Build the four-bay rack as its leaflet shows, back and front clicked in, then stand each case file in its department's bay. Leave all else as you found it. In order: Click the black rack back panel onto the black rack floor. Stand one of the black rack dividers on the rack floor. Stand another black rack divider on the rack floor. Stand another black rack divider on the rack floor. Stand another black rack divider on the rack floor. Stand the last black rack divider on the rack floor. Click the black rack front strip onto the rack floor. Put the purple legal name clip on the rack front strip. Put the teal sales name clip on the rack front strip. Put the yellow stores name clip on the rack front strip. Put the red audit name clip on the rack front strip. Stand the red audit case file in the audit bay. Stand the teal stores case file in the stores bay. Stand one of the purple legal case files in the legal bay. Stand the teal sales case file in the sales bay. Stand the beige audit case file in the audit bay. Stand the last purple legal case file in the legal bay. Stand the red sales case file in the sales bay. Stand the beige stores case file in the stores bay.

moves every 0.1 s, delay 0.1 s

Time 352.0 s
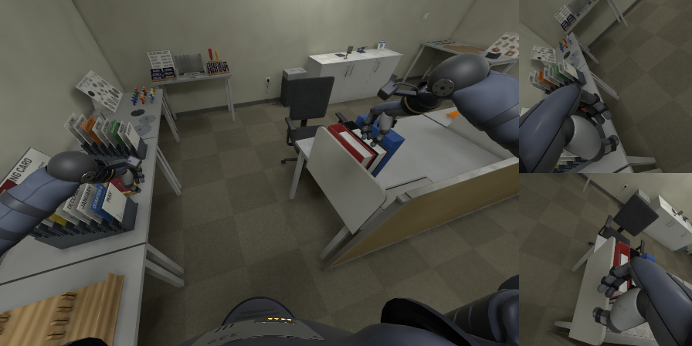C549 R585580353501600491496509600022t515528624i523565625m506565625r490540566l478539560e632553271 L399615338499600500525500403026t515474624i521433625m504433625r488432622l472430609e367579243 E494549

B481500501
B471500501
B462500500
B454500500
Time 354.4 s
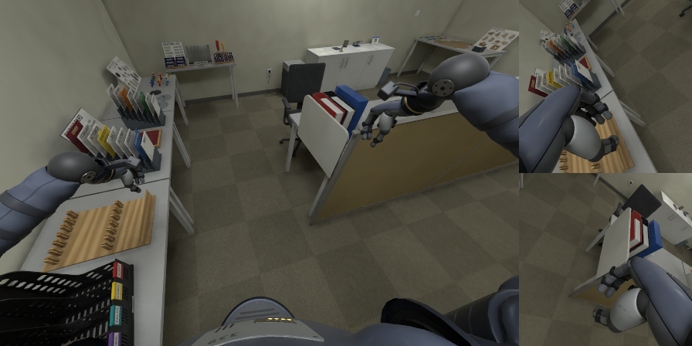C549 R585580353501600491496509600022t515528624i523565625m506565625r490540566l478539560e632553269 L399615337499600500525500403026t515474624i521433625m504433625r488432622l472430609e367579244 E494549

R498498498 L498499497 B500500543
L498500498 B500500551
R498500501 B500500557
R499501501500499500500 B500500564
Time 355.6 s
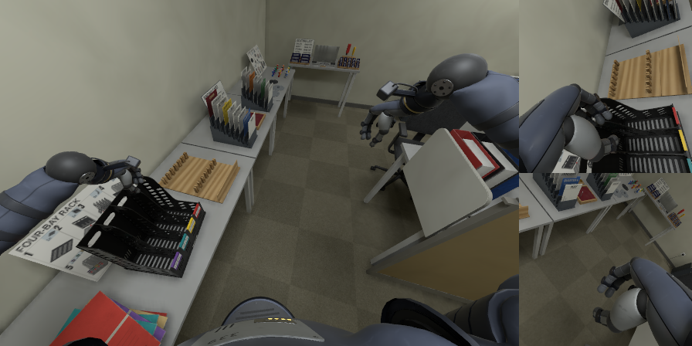C549 R584580353501600491495509600022t515528624i523565625m506565625r490540566l478539560e633553267 L398614337500600500526500404026t515474624i521433625m504433625r488432622l472430609e368579246 E494549

B500500573
B500500569
L501500500 B500500563
B500500556
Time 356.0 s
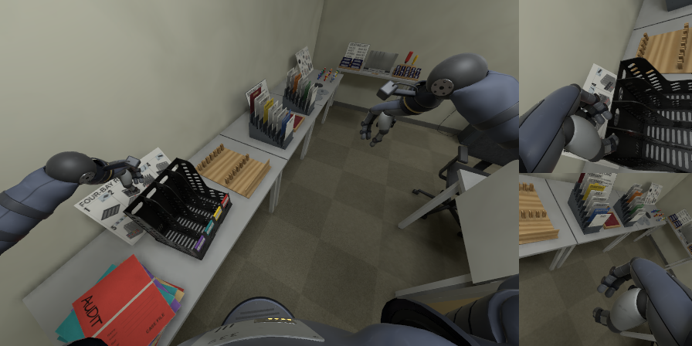C549 R584580353501600491495509600022t515528624i523565625m506565625r490540566l478539560e633553268 L398615337500600500526500404026t515474624i521433625m504433625r488432622l472430609e368579246 E494549

B500500549
R502500499 L501499500 B500500542
B500500533
L501500500 B500500523
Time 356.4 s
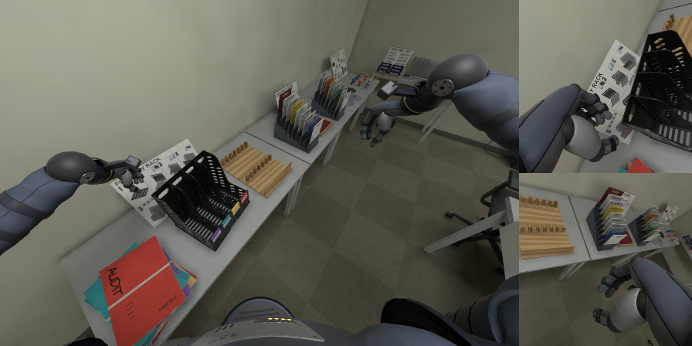C549 R584580353501600491495509600022t515528624i523565625m506565625r490540566l478539560e632553270 L399614337500600500526500404026t515474624i521433625m504433625r488432622l472430609e368579244 E494549

L502500501 B500500514
R502501499500501500500 L502500501500501500500
hold
hold
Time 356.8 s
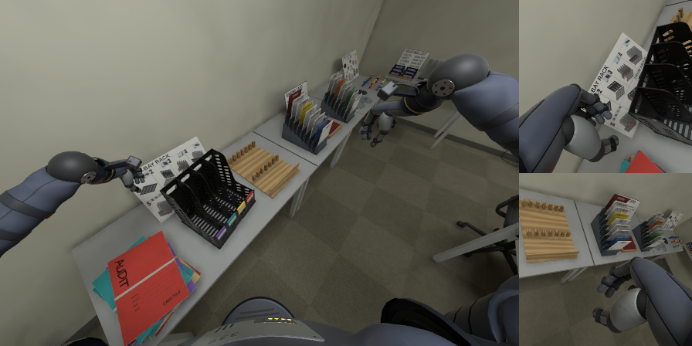C549 R585580353501600491496509600022t515528624i523565625m506565625r490540566l478539560e632553271 L399615338500600500525500403026t515474624i521433625m504433625r488432622l472430609e368579243 E494549

L500499500
hold
hold
hold
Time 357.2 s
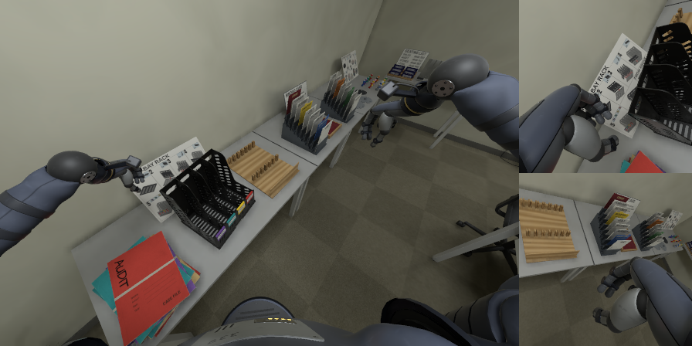C549 R585580353501600491496509600022t515528624i523565625m506565625r490540566l478539560e632553271 L399614338500600500525500403026t515474624i521433625m504433625r488432622l472430609e367579243 E494549

Lt500502501i500497501m500499500
Lt500510502i501487502m500493501r500506497l501502499
Lt500524502i502475502m501479502r501519484l504515494
Lt500532499i502467499m502468501r502528464l507529477
Lt500529497i502476498m502469499r502522455l506528460
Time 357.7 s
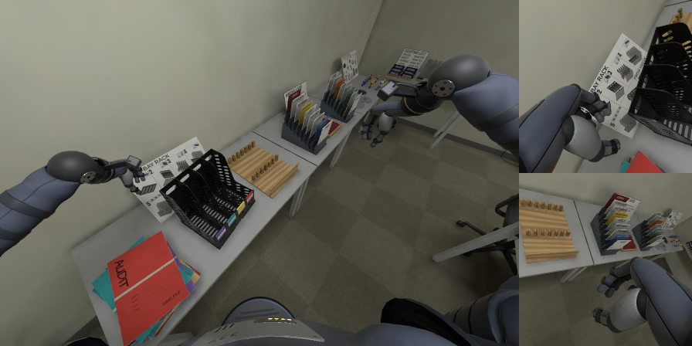C549 R585580353501600491496509600022t515528624i523565625m506565625r490540566l478539560e632553271 L399614338500600500525500403045t515483626i522420627m504425627r488440617l474434608e367579243 E494549

Li501486497m501480498r501508465l503514460
Lr501501482l500502476
Li500497499l500500491
Lr500500498l500500498
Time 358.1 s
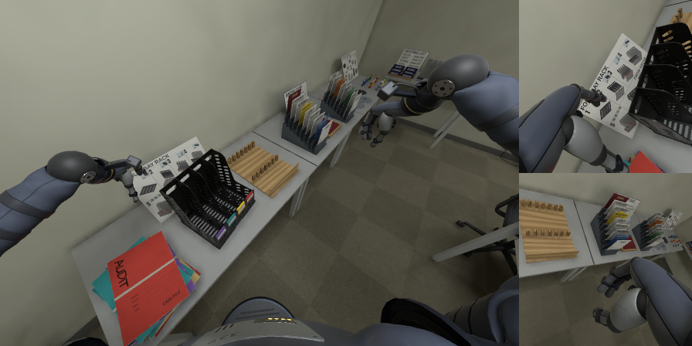C549 R585580353501600491496509600022t515528624i523565625m506565625r490540566l478539560e632553271 L399614338500600500525500403096t515512623i524395625m506395626r490460571l479461564e367579243 E494549

Lr500499496l500500496 E509501
Lr500500498l500500498 E533505
Lr500500498l500500498 E566511
Lr500500499 E598517
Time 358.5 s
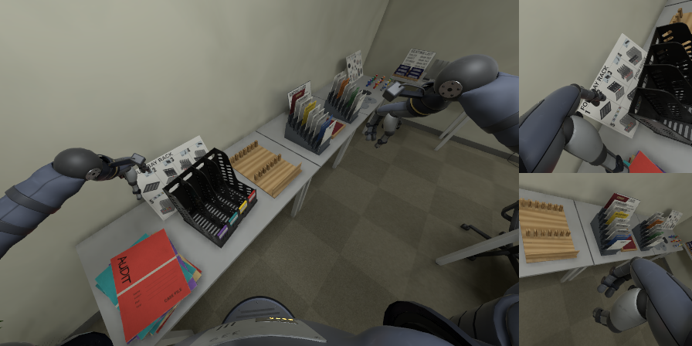C549 R590580349501600491500509600022t515528624i523565625m506565625r490540566l478539560e633553265 L404614342500600500521500402096t515512623i524394624m506394626r490460567l479461560e368579249 E497549

E620521
E627523
E618521
E594517
